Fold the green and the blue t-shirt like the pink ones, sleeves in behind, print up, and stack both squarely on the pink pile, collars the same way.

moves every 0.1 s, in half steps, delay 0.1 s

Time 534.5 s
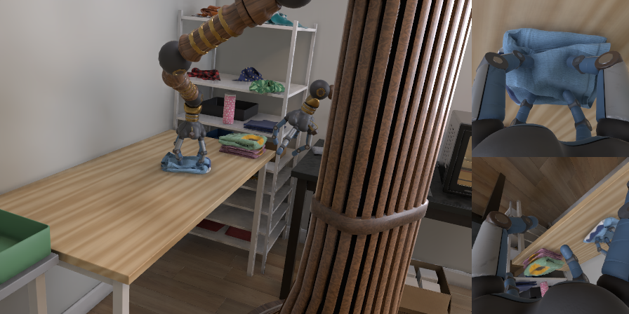C519 R563628673465593513413463533071t500455679i646500658m500545679r354500658e691563654 L459656683500600500439500421087t500554679i553500678m500447679r447500678e451538590

L506498500500476500500
L508500498500476500500
L508500498502476500500i501500501
L506498500502474500500
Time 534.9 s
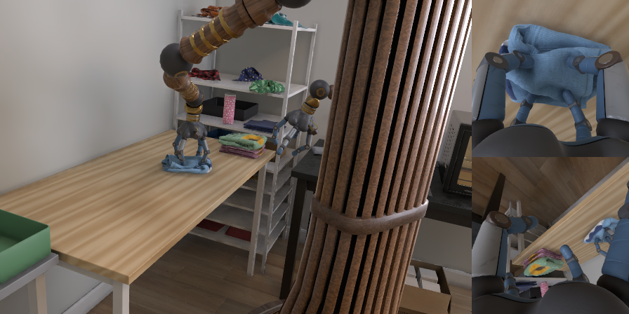C519 R563628673465593513413463533071t500455679i646500658m500545679r354500658e691563654 L461656683500600500455500411087t500554679i553500679m500447679r447500678e452539590

L506498500500472500500e506502508
L506498500500474500500
L506498502500476500500i500499500
L506498500500474500500
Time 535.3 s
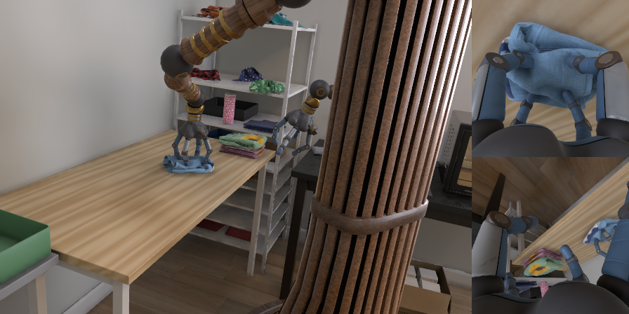C519 R563628673465593513413463533071t500455679i646500658m500545679r354500658e691563654 L462656683500600500474500404087t500554679i554500679m500447679r447500678e453540589

L506498498500476500500
L506500498500478500500
L506500500500482500500
L504498500500484500500
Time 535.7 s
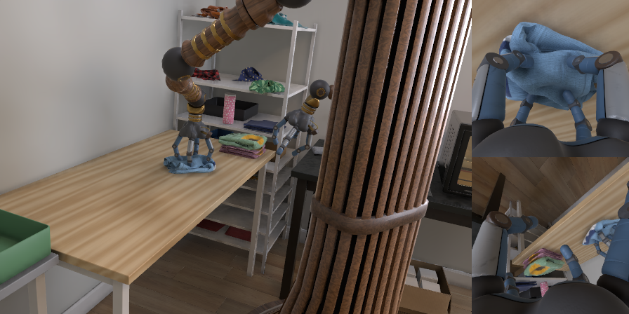C519 R563628673465593513413463533071t500455679i646500658m500545679r354500658e691564654 L463656684500600500492500400087t500554679i554500679m500447679r447500678e454542589

hold
L502498498
Li500499499
hold
hold
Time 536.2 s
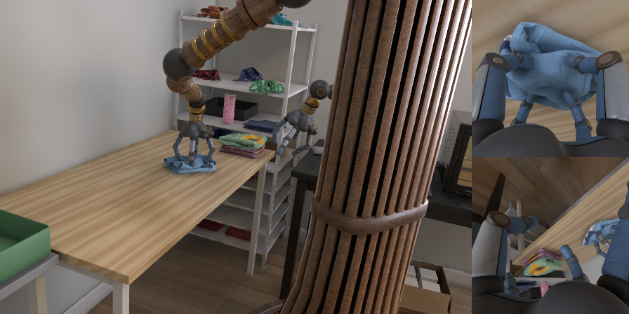C519 R563628673465593513413463533071t500455679i646500658m500545679r354500658e691564654 L463656684500600499497499400087t500554679i554499678m500447679r447500678e455543589

hold
L500500498i500501500
L500504498
L500504498
L500504498
L502504498
